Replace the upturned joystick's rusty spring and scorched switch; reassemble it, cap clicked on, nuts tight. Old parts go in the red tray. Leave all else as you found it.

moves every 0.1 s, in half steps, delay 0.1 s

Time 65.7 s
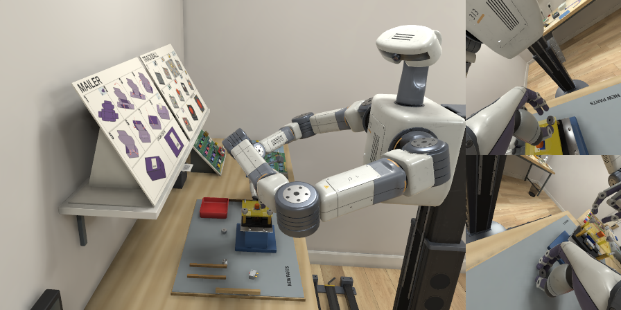C521 R532675562500600500529500404012t515534624i524559626m506562625r490543556l478542551e578614641 L531640514500600499402500479028t515475625i524432625m506432625r490460566l479461560e538604441

hold
hold
R502500501
hold
hold
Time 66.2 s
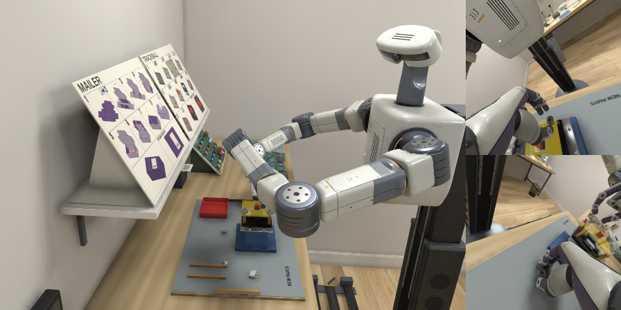C521 R533675562500600500529500404012t515534624i524559626m506562625r490543556l478542551e578614641 L531640514500600499402500478028t515475625i524432625m506432625r490460566l479461560e538604441

hold
Rt500505499i499497499m500497499
Rt500501500i500499500m500499500
Rt500498500i500502500m500502500
R500496500t500496500i500505500m500505500
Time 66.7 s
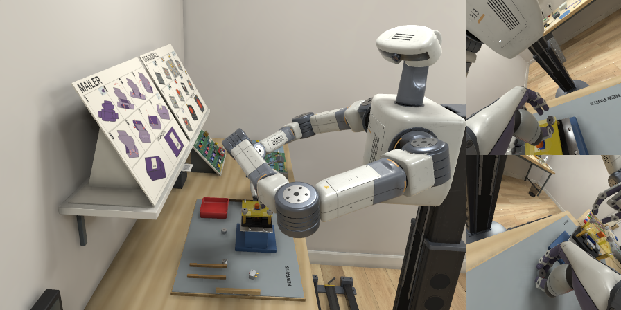C521 R533675562500600500529500404014t515532624i524560626m506562626r490543556l478542551e578614641 L531640514500600499402500478028t515475625i524432625m506432625r490460566l479461560e538604441

R500476498498502499500t500493500i500510500m500507500r500499502l500499501
R495454495489506499500i500508500r501497503l500500503e502482510
R483438480474516494500t500497500i500504500m500502500r500498506l500499503
R472436464458524490500r500499504l501498506
R467444457448528490500i500499500r500500503
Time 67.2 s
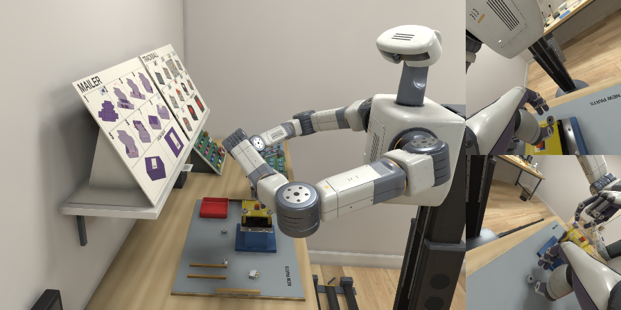C521 R531664558503599487521487403029t515525624i524569626m506569626r490540561l478541554e579612643 L532640514500600499402500478028t515475625i524432625m506432625r490460566l479461560e538604441

R467456457447528495500r500500502l500500503
R472478464448528496500r500500502l500500502
R480494470450526498500r500500502
R490502484467518500500r500500502
Rr500500502
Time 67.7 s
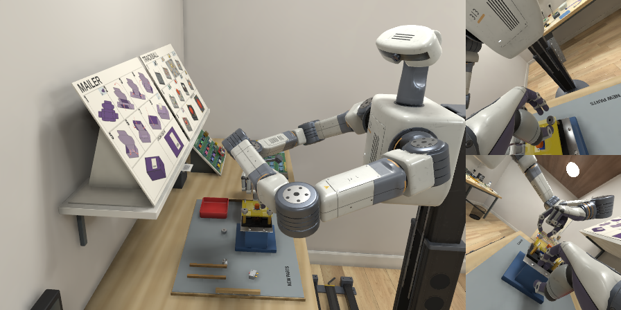C521 R524656547499583445498445417028t515525624i524568626m506569626r490540564l478539559e586622642 L531640514500600499402500478028t515475625i524432625m506432625r490460566l479461560e538604441

hold
hold
R499510496
R498520492
R498524492e497504495
R500520498
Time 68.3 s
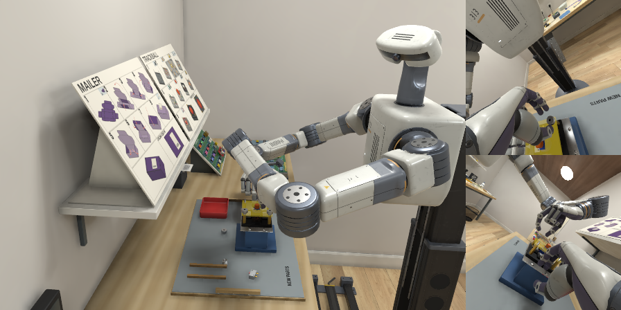C521 R523658546498582443497443418028t515525624i524568626m506569625r490540566l478539559e587625641 L532640514500600499402500478028t515475625i524432625m506432625r490460566l479461560e538604441

R500516500
R500516500
R500520500m500498500
R500522500m500497500
Ri500498499
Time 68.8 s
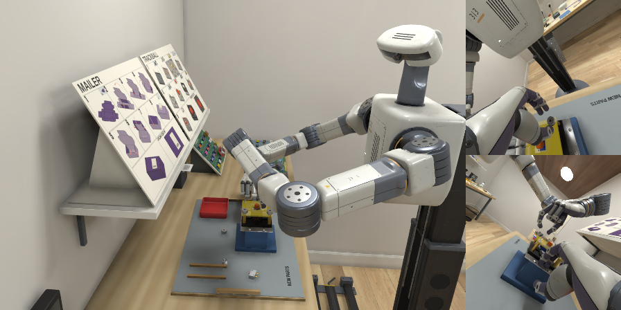C521 R523660546497581442497442419030t515525624i524570626m506571625r490540566l478539559e587626640 L532640515500600499402500478028t515475625i524432625m506432625r490460566l479461560e538604441

Rm500495500
Ri499497499m500494500
hold
Ri499497499m500493500
Ri499496499 L496506499
Rm500492500 L498518499
Ri500496500 L498524500502500500500
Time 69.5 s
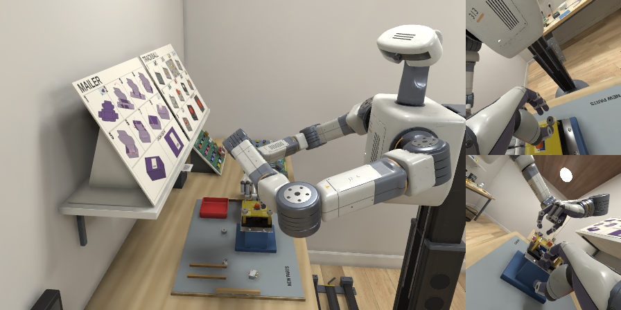C521 R523661546497581441497441419030t515525624i523569625m507571625r490540566l478539559e587626640 L532641514500600499402500478028t515475625i524432625m506432625r490460566l479461560e538604441

Rm500491500 L498524500
L496518499
R502522500506500499500m499491500 L498514499
L498508500
R502522500m499491499
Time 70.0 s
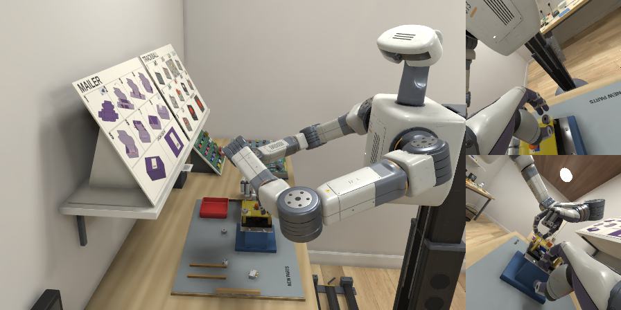C521 R523660546496581441497441419029t515525624i524568625m507570626r490540566l478539559e587626640 L532645514500600500402500478028t515475625i524432625m506432625r490460566l479461560e539607440

Rm499490499
hold
Ri500498500
Rm500490498
Ri500499500
L494502499
Rm500489498 L492502500
hold
Ri500500499m500489497
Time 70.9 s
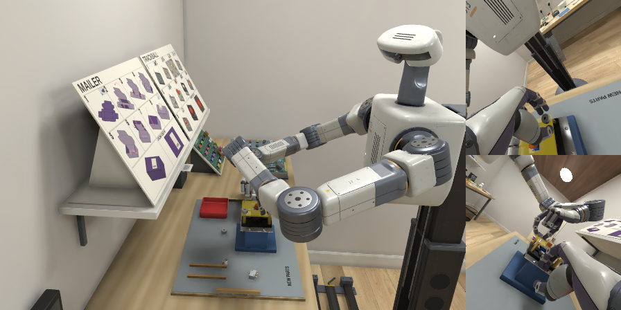C521 R523660546496581441497441419028t515525624i524567626m506569626r490540566l478539559e587626640 L532646514500600500402500478028t515475625i524432625m506432625r490460566l479461560e539607440

Rm499489497
hold
Lt500494500i499503501m500505500
Ri500501501
Rm500488498 Lt500494500i500505500m500505500
Lt500494500i500506500m500505500
Lt500494500i500506500m500505500
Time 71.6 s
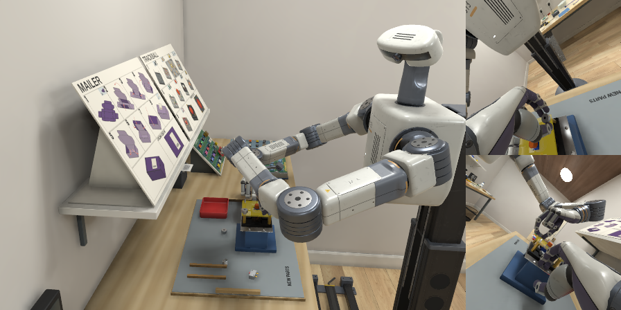C521 R523660546496581441497441419029t515525624i524568625m506569625r490540566l478539559e587626640 L531645514500600500402500478019t515470625i524435626m506437625r490460566l479461560e539607440

Lt500499500i500506500m500506500
Rm499488497 L498504500t500494498i500503499m500503499
Rm499487497 Lt501485495i499506498m500506497r500500498l500500498
Lt502476491i498509496m500509495r500500497l501500497
Rm500487497 Lt502474490i498510496m499510495r500500497
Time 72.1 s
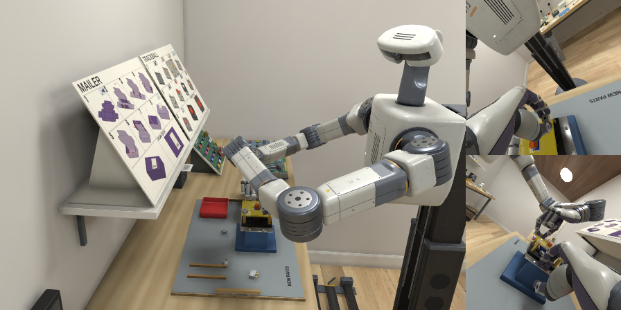C521 R523660546496581441497441419029t515525624i524568626m506569625r490540566l478539559e587626640 L531645514500600500402500478012t515467625i524441626m506441626r490460565l479461559e539607440

L498502500500494500500r500500497l501499497
L498502500500466500500r500500497
L498502500500434500500t503476491i498511496m500510495r500500497l500500498e521504445
L498502500500418500500r500500497l500500498
Rm499486497 L498502500502414500500
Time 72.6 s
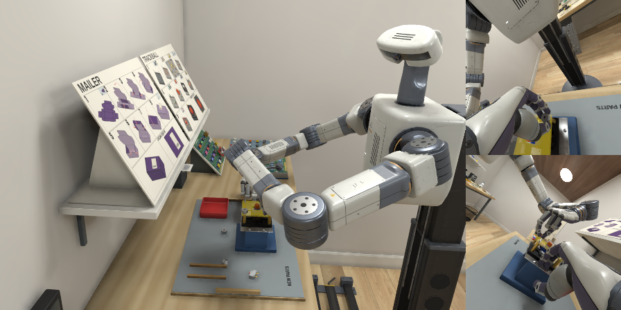C521 R523660546496581441497441419028t515525624i524568626m507569625r490540566l478539559e587626640 L531646514499600500414499449010t513466624i525441625m505441625r490460560l479460555e541607435

L498502500502412500500t505477491r500499497l500499498
L498502500502414500500
L498502500500414498500e535492440
L499502502502418500500t506477491r500499499l500499499
L499500502502448500500
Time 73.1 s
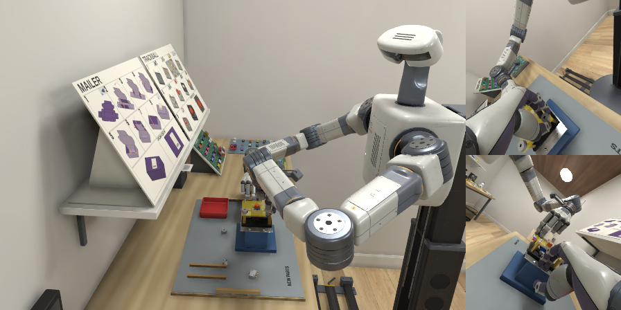C521 R523660546496581441497441419028t515525624i524568626m506569625r490540566l478539559e587626640 L531646514500600500467500405010t514466624i525441625m505441625r490459557l479459552e550608418

L497500503502480500500
Lm500511495r499499499
hold
hold
Lt502488496i498506498m500505498
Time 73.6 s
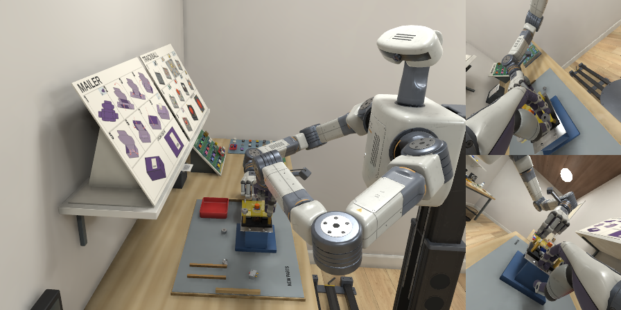C521 R523660546496581441497441419028t515525624i524568626m506569625r490540566l478539559e587626640 L531646514500600501491501400010t515466624i525441625m506442625r490458556l478458551e553607414

L497500503498508500500t499500500i500501500m500501500
L497500503498540500500t500502500i500498500m500498500r501500500
L496500501498578500500t500503500i500496500m500496500
L496502501500598498500t500506500i500493500m500493500r500501502l500501502
L500500498500594498500i499494500m500493500r500503503l500502504
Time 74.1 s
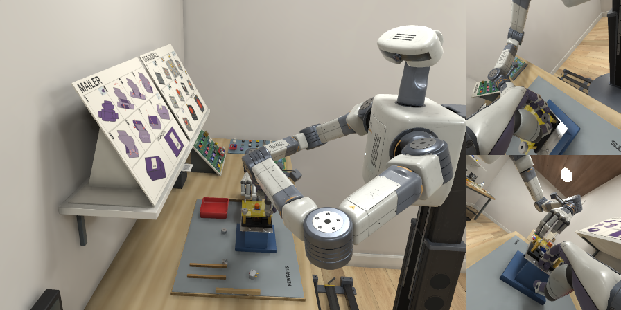C521 R523660546496581441497441419028t515525624i524568626m506569625r490540566l478539559e587626640 L531645514499600500455499411017t515470625i525437625m505438625r491458556l478459551e550608419

Rm500486496 L512500481500560500500t500503500i499497500m501496500r500501506l500501503
L520502464500524500500m501499500r500500504l501502503
L502502465r500501503l501502503
L475502482r500500502l501501503e501490494
L461502510t501499500r500500502
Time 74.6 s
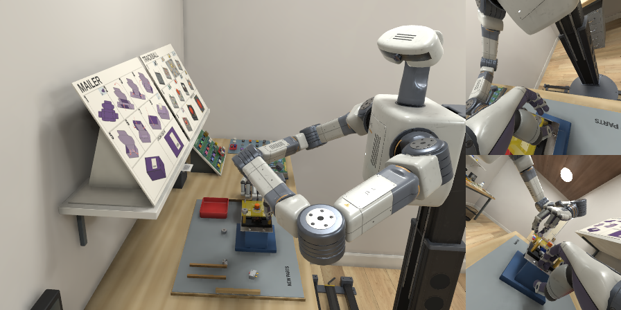C521 R523660545496581441497441419028t515525624i524568626m507568625r490540566l478539559e587626640 L533645508499600500426500433026t514474625i524433625m506433625r491461563l479462557e547608423

L460502530r500500502
L452502539m498507498l500500501
L451502535m497513497r500500502
L471502542m496518496l500499501
Rm500487497 L497502546i497507499m494523494
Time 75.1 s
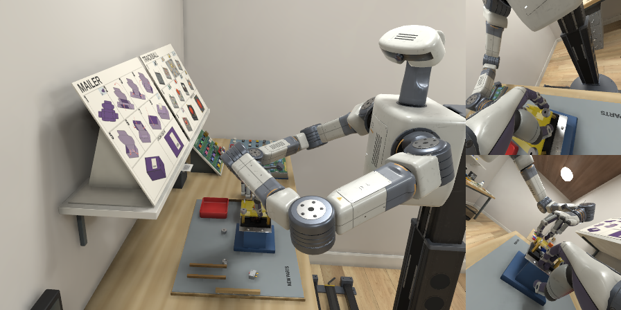C521 R523660545496581442497442419028t515525624i524568626m506568625r490540566l478539559e587626640 L527645514501600499424501434036t515473625i525428626m512417629r491460566l479462559e543607430

L518502541i498506499m492524493
Rm500489498 L524500531i500502500m492520493
Rm500490498 L521500509i501499500m495517493
Rm499489498 L527502485m500496501
L534502471t503496499i500499500m501490504
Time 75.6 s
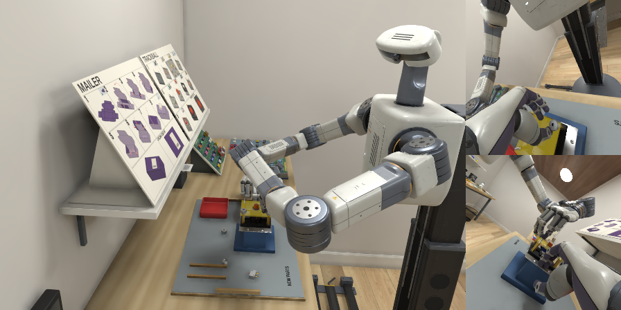C521 R523660546497581441497441419029t515525624i524569626m508571626r490540566l478539559e587626640 L533645519499600500426499433022t510477625i524434625m505445621r491460566l479461559e542608432

L535502469t509494499m501490504e518498465
Rm498485496 L517502459t518491500m501495502e518492463
L493502454t521482500
L467502465t508489499
L453502485t499499500
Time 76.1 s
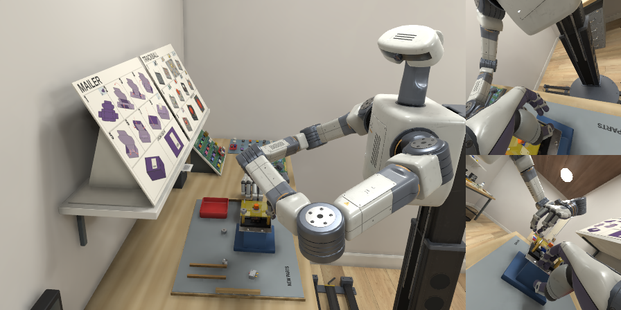C521 R523660546496581441497441419028t515525624i524568626m506568625r490540566l478539559e587626640 L536645509499600500426500433022t519471624i524433625m506434625r491460566l479461559e547607423

Rm499487497 L457502511t495503501
L462502528
L455502536t498502500
L455502534t499501500m499509498
L480502536m499506498
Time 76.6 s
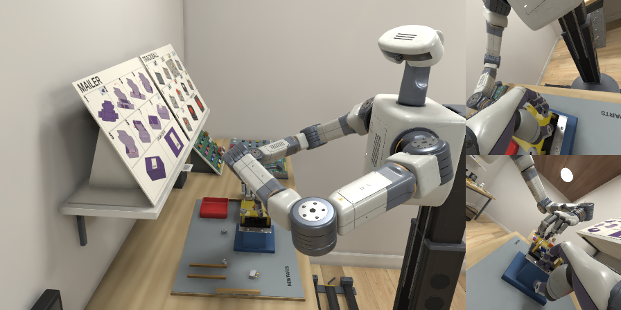C521 R524660546496581441497441419028t515525624i524568626m506569625r490540566l478539559e587626640 L528645513500600500426500433029t516472625i525428626m507429626r491460566l479461559e544607429

L513504536i498510498m500501500
L538504528m500499500
L542502512i500501500
Rm500487497 L533502494i500499500m500499500e509500479
L526502479e513496470
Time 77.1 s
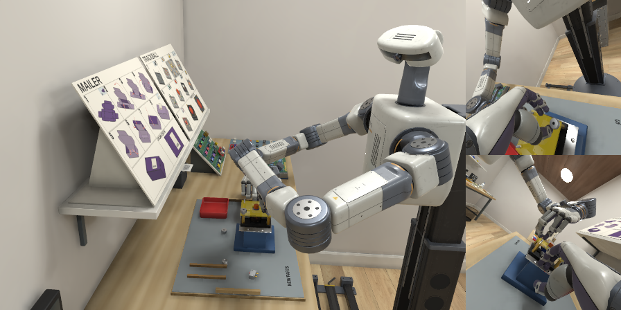C521 R523660546497581441498441419028t515525624i524568626m506569625r490540566l478539559e587626640 L532645520499600500426499433027t512475625i523434625m506434625r491460566l479461559e542608433

L529502474t506497499i500499500e515498468
L534502469t511495500
L516502457t519493500
L491500449t526486501
Rm498485496 L470500462t516485498
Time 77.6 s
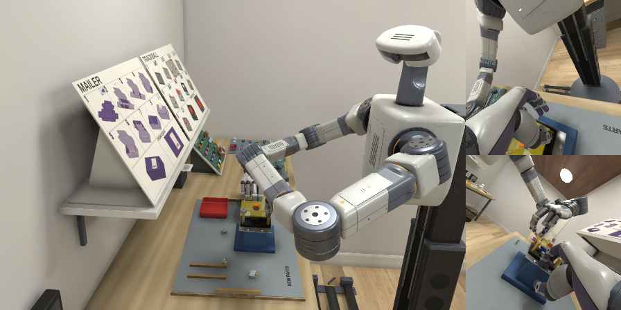C521 R523660546497581441497441419029t515525624i524569626m507569625r490540566l478539559e587626640 L537645512500600500426500433029t514477624i523433625m506433625r491460566l479461559e546608425

Rm499486497 L455502484t500498500
L455502511t494502501
L460502529t493503501
L455502536m499505499
L455502534m499509498
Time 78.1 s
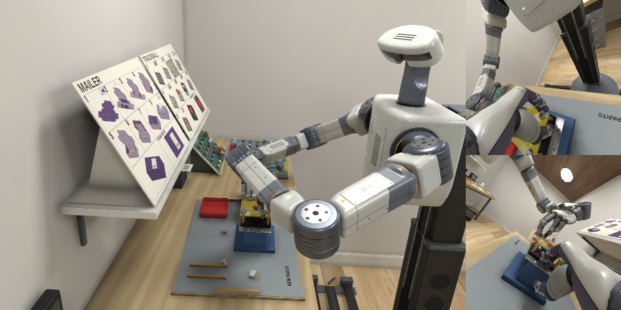C521 R523660546496581441497441419028t515525624i524568626m506568625r490540566l478539559e587626640 L529645512500600500426500433028t516472624i524431626m507427627r491460566l479461559e545607426

L480502536i499506499
L513502536t500501500i498510499m500501500
L538502528m500499500e499502504
L542502512i500501500e504498491
L533502494i501499500
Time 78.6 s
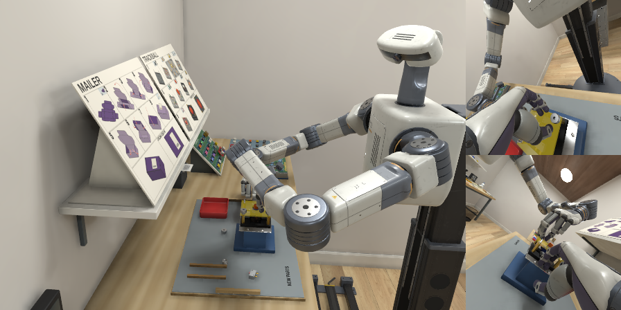C521 R523660546497581441497441419028t515525624i524568626m506569625r490540566l478539559e587626640 L530645520500600500426500433024t515473624i523435625m506434625r491460566l479461559e542608433

L526502479
L531502474t505496500i500499500
L531502474t511495500
L499502480t519492501
Rm499485496 L466502486t525487501
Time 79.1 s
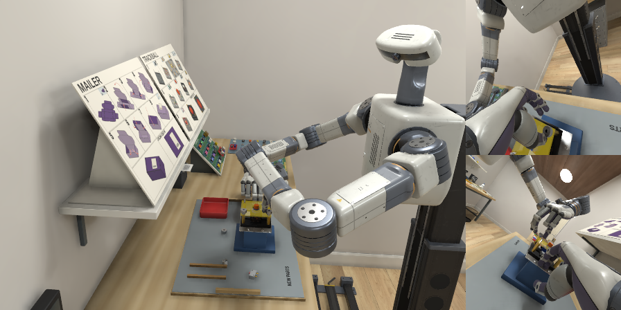C521 R523660546497580441498441420029t515525624i524568626m507570626r490540566l478539559e587626640 L536645516499600500426499433036t498484623i524433625m506433625r491460566l479461559e545608428

Rm499485496 L466500496t521482499
Lt510488497
L492502502t504494498
Rm499487496 Lt500496499
Lt498498500
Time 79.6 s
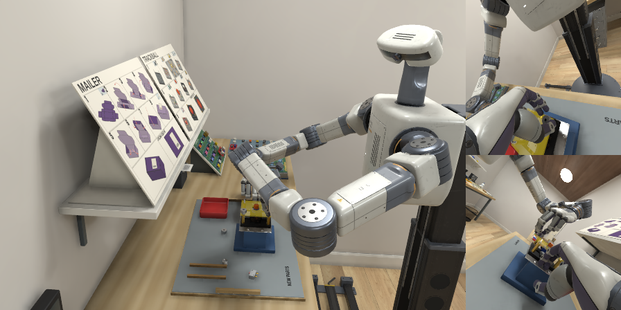C521 R523660546497581441497441419028t515525624i524568626m507568625r490540566l478539559e587626640 L531645514500600500426500432021t525469623i524433625m506433625r491460566l479461559e544607428

L503502489500502500500t496499500
L513502468500504500500t494500500
Rm499487497 L506504459500504498500t493502500
L483504471t494504501
L462502497t496504501
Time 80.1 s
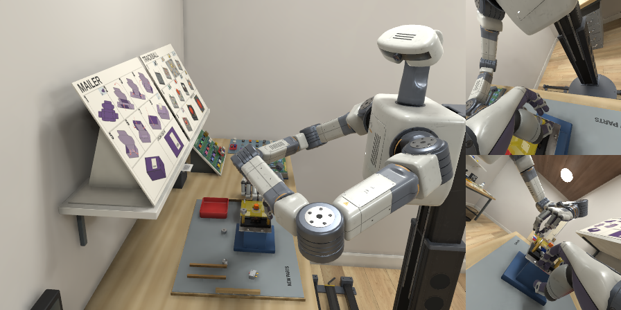C521 R523660545497581441497441419028t515525624i524568626m506568625r490540566l478539559e587626640 L533645508500600500425500434021t518469624i524433625m506433625r491460566l479461559e547607424

L460500522t498503501
L457502535e477492539
L448502540t500501500m498510498
Rm500487497 L462502536m498512497
L495504538500498502500i497512499m500505499
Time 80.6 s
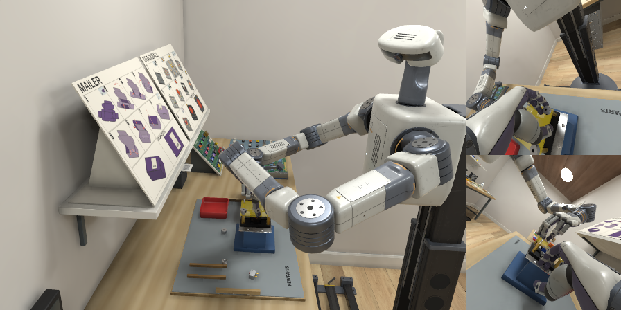C521 R523660546496581441497441419028t515525624i524568626m506569625r490540566l478539559e587626640 L525645514501600500424501435030t515473625i526423627m506433625r491460566l479461559e543607430

L526504531i498512498m500499500
L542502520i500503499
L540500503i500499500
L529502485
L524502473
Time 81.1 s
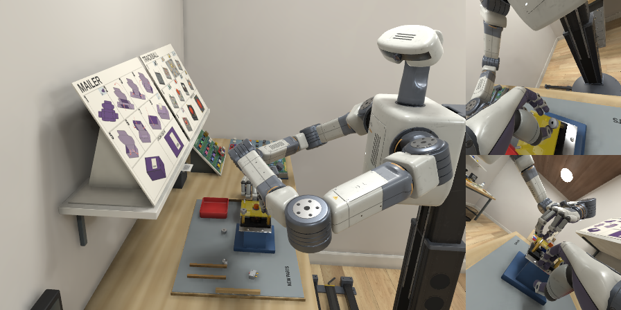C521 R523660546497581441497441419028t515525624i524568626m506569625r490540566l478539559e587626640 L532645519499600500425500434027t511476625i523434625m506433625r491460566l479461559e542608432

L532502471t507497500
L525502467t512494500e516494465
Rm499486497 L500502459t514486499
L468502463t505491499
L453502475t499499500
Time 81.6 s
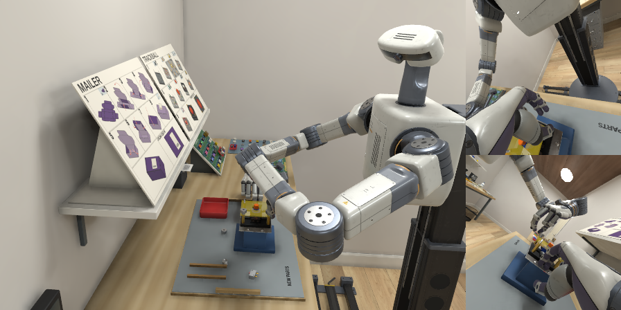C521 R523660546496581441497441419028t515525624i524568626m506568625r490540566l478539559e587626640 L536645510499600500425500434024t518472624i523434625m506433625r491460566l479461559e546607424

L454502497
L462502520t497502500
L457502535m499505499
L449504537m498511498
L462504536m499513497
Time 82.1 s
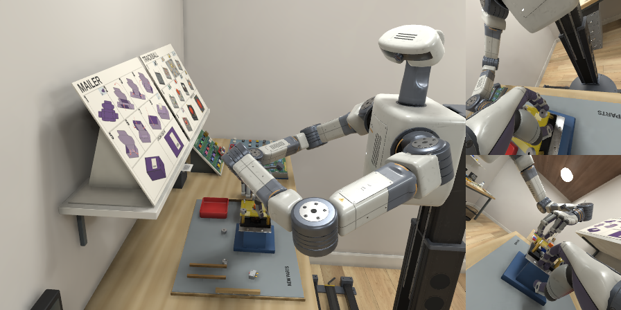C521 R523660546496581441497441419028t515525624i524568626m506568625r490540566l478539559e587626640 L527645512501600500424501435031t515473624i526426627m507427627r491460566l479461559e544607428

L495504538i497512498m500505498
L529502532i498512498m500499500
L544502518i500503499m500497501
Rm499487496 L539502501i500499500e506498484
L527502485
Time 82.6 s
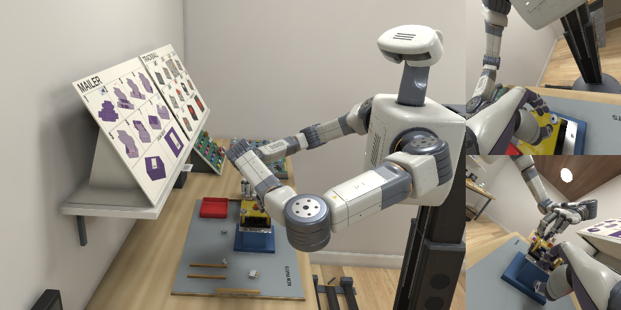C521 R523660546497581441497441419028t515525624i524568626m506568626r490540566l478539559e587626640 L531645519500600500425500434024t515473624i523436625m506434625r491460566l479461559e542608433

L525502475
L533502473t507497500
L523502468t513493500
L500502457t515486500
Rm499486497 L470500460t506491499
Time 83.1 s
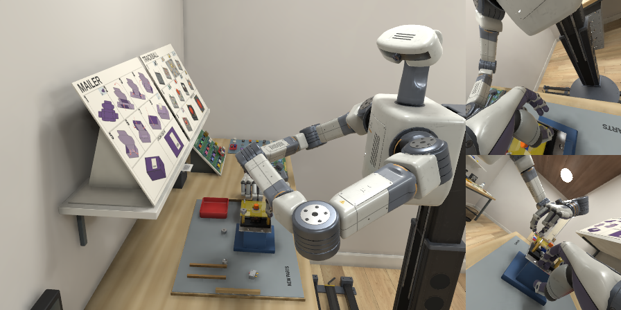C521 R523660546497581441497441419028t515525624i524568626m506569625r490540566l478539559e587626640 L537645512500600500425500434027t515476624i523434625m506433625r491460566l479461559e545608426

L455502476t499499500
L454502499t497502500
L460502522t497502500
L457502535
L449504537m498510497
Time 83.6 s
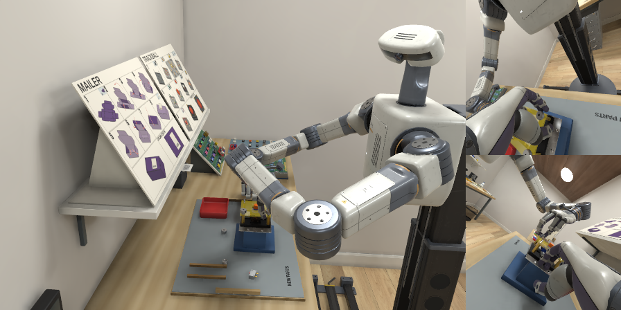C521 R523660545496581441497441419028t515525624i524568626m506568625r490540566l478539559e587626640 L529645510500600501424501435030t516473624i523434625m508424627r491460566l479461559e545607426

L462504536m499512497
L495502536i498512499m500505499
L528502530i499511498m500500501e494496510
L542502519i500502500m500498501
Rm500487497 L540502503i500499500
